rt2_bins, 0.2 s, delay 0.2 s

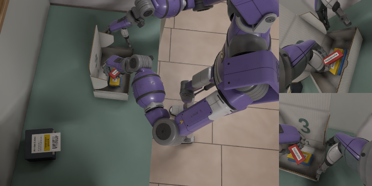R 468 -101 99, 1 44 -90, 100 -6 -2, 96, tips 15 -12 123, 21 103 125, 4 106 125, -13 107 122. L 466 33 77, 17 21 -96, -80 60 -1, 29, tips 15 -24 124, 21 -69 125, 4 -68 125, -13 -63 122. Base. Camera 383 585 1354, -3 -35 -94, -100 -8 6

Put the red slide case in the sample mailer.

0 128 128 128 128 128 128 0 128 128 128 128 128 128 128 128 128 128 128 128 126 130 124 113 136 164 217 128 128 128 128 128 128 128 128 128 128 128 128 128 128 128
